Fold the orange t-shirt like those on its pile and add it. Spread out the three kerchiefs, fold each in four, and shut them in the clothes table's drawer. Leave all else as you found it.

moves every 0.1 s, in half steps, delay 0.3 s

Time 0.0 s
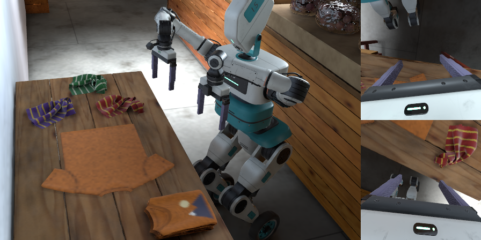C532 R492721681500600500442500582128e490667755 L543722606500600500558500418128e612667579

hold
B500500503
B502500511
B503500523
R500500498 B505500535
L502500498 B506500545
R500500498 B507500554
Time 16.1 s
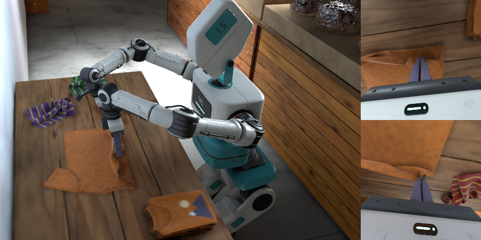C532 R440753638535593511468501595003e463686691 L453744570510599502531499405004e511679531

R490514497502500494500 L479532494
R492514499502500494500 L484534495
R496516498504500494500 L488536495500500500500
R496518498504500494500 L492538495502500498500
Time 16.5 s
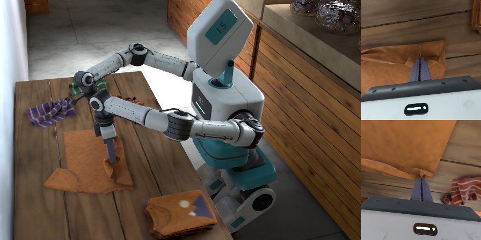C532 R438755638539591512468501595003e461688686 L448749569512599503531499405004e508682533

R496518500502500494500 L492538497e492516505
R498510500 L496524498
hold
hold
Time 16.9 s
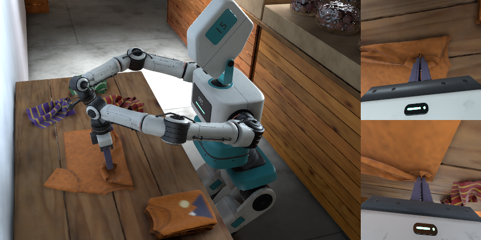C532 R437760637544589514469501595003e460693681 L445758568513599504531500405004e505688535

L500500500
hold
R500496500 L502490502
R502488502498500504500 L504472502
R506482502499500508500 L508460503
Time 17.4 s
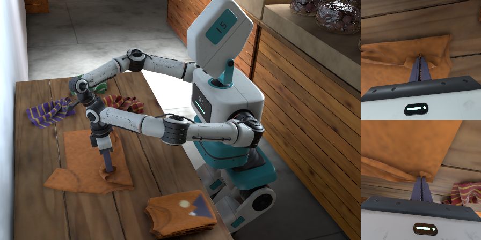C532 R437760637544589514469501595003e460693681 L445759568513599504531500405004e505688535

R506480502499500510500 L514458505498500502500
R508482501499500508500 L519462507
R510484503497500508500 L525466506500500502500
R512486505496500506500 L529470508
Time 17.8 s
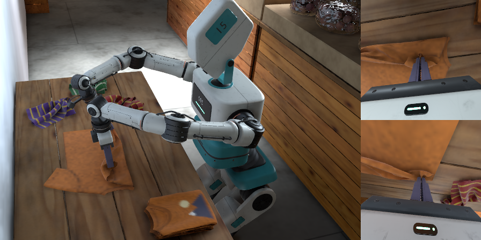C532 R438757638541590513468500595003e461691683 L447753568512599503531499405004e506686534

R514486505496500506500 L531472510500500502500
R516490505498500506500 L533474511
R518490505498500506500e512478525 L537478511
R518492505498500506500e512480525 L537482513500500500500
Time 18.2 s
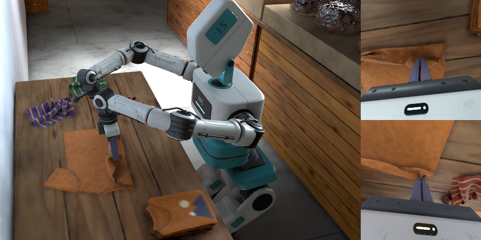C532 R440754638535593511468500595003e462687689 L452746570510599503531500405004e510680531

R519494507498500506500 L539486513
R519496507498500506500 L539490513500500502500e519480486
R518496505498500506500 L539492513
R518498505498500506500 L541494513
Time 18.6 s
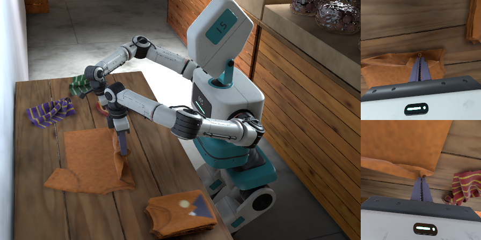C532 R444752639530595510468500595003e464683695 L460741573509600502531500405004e514676527

R519498507498500506500 L541496513500500500500
R519500507496500506500 L541496515
R521500506496500504500 L541498513498500502500
R521502506498500504500 L539504513
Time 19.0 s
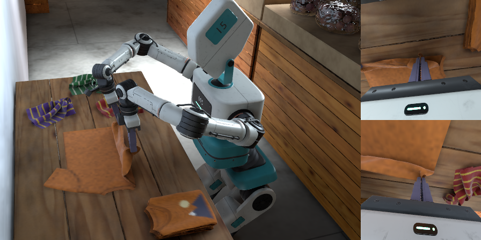C532 R448751641525597509468500595003e467681702 L470740576507600502531500405004e519672523

R518502505498500506500 L539506513
R518504505498500506500 L541508513500500500500e515490491
R519506507498500506500 L541510513e515490491
R519508507498500506500 L539512513500500502500e513494491
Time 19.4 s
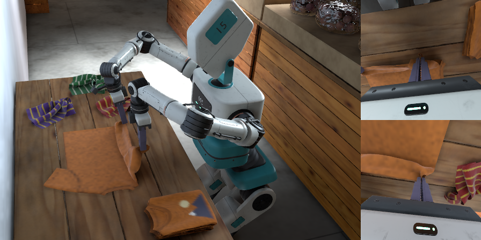C532 R453752642520598507468500595003e469681707 L479740579506600501531499405004e522671520

R518508505498500506500 L537516511e509498491
R518508505498500506500 L535518511e508498493
R517510507498500504500 L535520511500500500500
R516512505498500504500 L535524511500500502500
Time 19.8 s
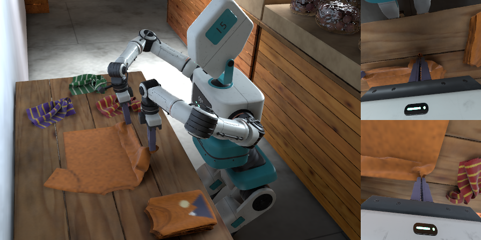C532 R457753643515599505469500595003e470681711 L487743582505600501531500405004e525669518

R516514505498500506500 L533526511
R514514505499500508500 L531528510500500502500
R512516505497500508500 L527532510
R510516503496500506500 L525534508
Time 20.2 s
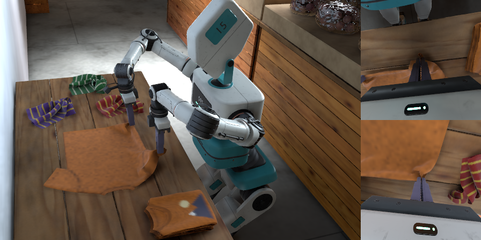C532 R461756645511599504469500595003e472681714 L495748584503600501531500405004e526669517

R508518503499500508500 L521536506498500502500
R506520504499500508500 L514538505
R506520502497500508500e505500510 L510542503500500502500e490506505
R504514500 L506534502
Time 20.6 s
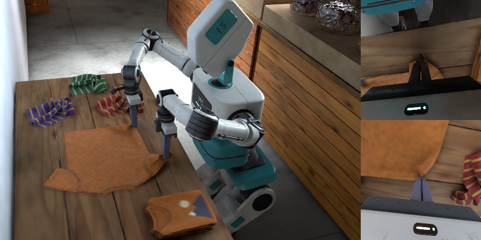C532 R463759645506600502469500595003e473682717 L500754586502600501531500405004e526670517

R502506500
R500502500500500500500
hold
R500500500 L500500500
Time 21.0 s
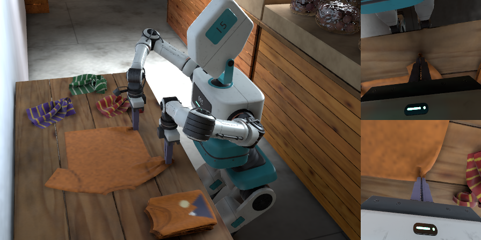C532 R464762646501600501469500595003e474683719 L502762587501600500532500405004e523672518

hold
R500504500 L500502500
R500506500 L500504500
R500506500 L500506500
R500504500
R500504500 L500504500
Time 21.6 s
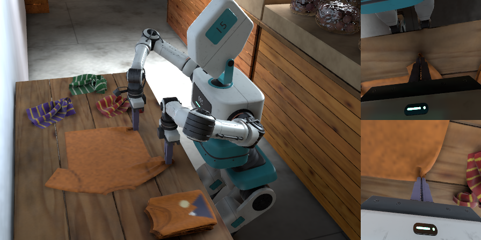C532 R464763646501600500469500595003e474683719 L502762587501600500532500405004e523672518

R500502500500500500510 L500500500500500502510
R500496500500500500505 L500496500500500500505
R500498502500500500510 L500496500500500500510
R498502504 L500500500
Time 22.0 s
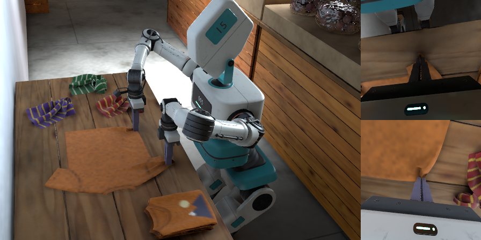C532 R464763646501600500469500595003e474683719 L502763587501600500532500405004e523672518

R498506506500500500516 L500504500500500500506
R498506506
R498506506500500500514 L500504500500500500506
R498506506 L500504500
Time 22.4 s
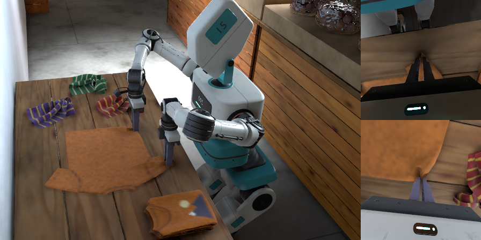C532 R463763646501600500469500595009e474683719 L502763587500600500532500405014e523672518

R498506506500500500507 L500502500500500500507
R499506508 L500502500
R499506508502500498506 L500504500500500500507
R499506508
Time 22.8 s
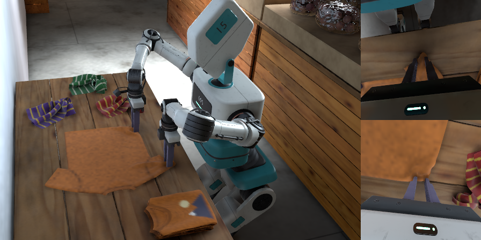C532 R463763647500600500468500595026e474684720 L502763587500600500532500405026e523672518

R499506508500500500507 L500502500500500500506
R499504508
R499504508
R497506508
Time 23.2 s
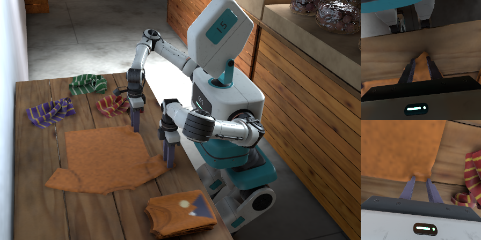C532 R463764648500600500468500595044e475684722 L502763587500600501532500405046e523672518

L500504500
hold
hold
R500486504502512498500 L498484500498486498497
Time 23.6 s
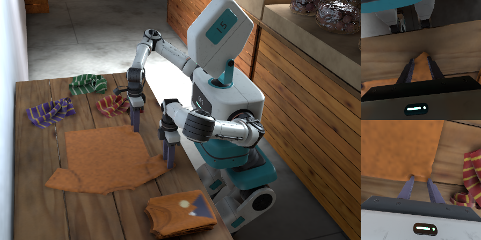C532 R462763650500600500468500595045e476685723 L502763587500600501532500405046e523672518

R498470506502524498497 L498468500498472498500
R498470504500528500500 L498470502500468500500
R498482502500526500500 L498482500500468500500
R498490502500524500500 L498490500500468500500
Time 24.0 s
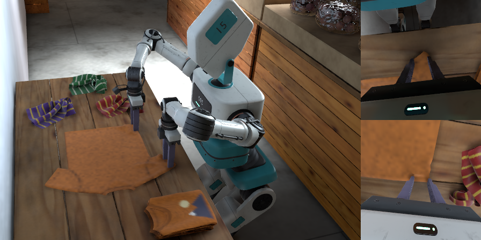C532 R462760650500600501477500597045e476684723 L502760587501600500541499409046e524670519

R498494502500522500500 L498494500498466500500
R498496502500522500500 L498496502498466500500e505484510
R498496500500524500500 L498496502500468500500
R498496500500524500500e502492498 L498496500500468500497
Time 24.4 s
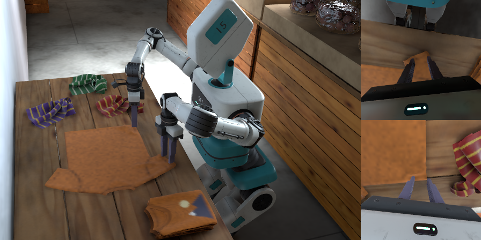C532 R462757651500600500495500600042e477683724 L501757587501600499563499422043e525668520

R498496502500522500497 L498496500500466500500
R498498502500522500500 L500498502500468500500
R498498502500524500500 L500498500500468500500
R498498500500524500500 L498498500500468502496
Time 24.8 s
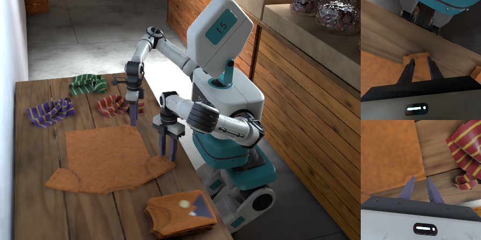C532 R461757651500600500511499599042e477682724 L501756587501600499578499438043e526666521

R498498500500522500500 L498498500500468502500e507486508
R498498500500522500500 L500500500500468500500
R498500502500522500500 L500500500500466500500
R498500502500522500500 L500500500500466500500
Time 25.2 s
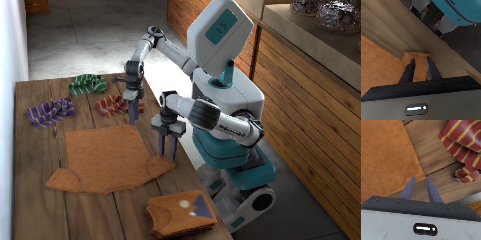C532 R461756651501600500528500596039e478682724 L501756587500600499591500459039e527664522

R498500502500524500497 L500498502500468500497
R500500500500524500500e504490498 L498498502500468500500
R500500500500524500500 L498500500500468500500e507486509
R498500502502524500500 L500502498500468500500
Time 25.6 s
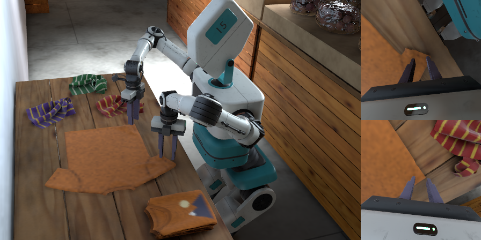C532 R461756652501600500544500590039e478681724 L501756587501600499599499483035e528661523

R498502502502524500500 L500502500500468500500
R500502502500524500500 L502502500500468500500
R500502502500524500497 L502502500500466500497
R498502502500524500500 L502502502500466500500
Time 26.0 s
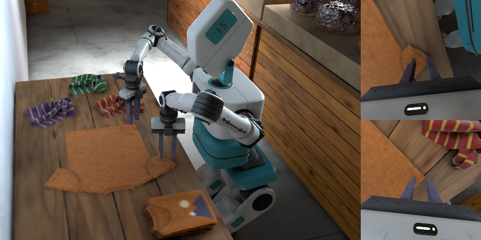C532 R460756652501600501562499578036e478680724 L500756587501600500599499511036e529658525

R498504500500524500500 L500504500500468500500
R500504500500524500500 L500504500500468500500e507486513
R500506502500524500497 L500506500500468500500
R498506502500526502500 L500506502500468502500
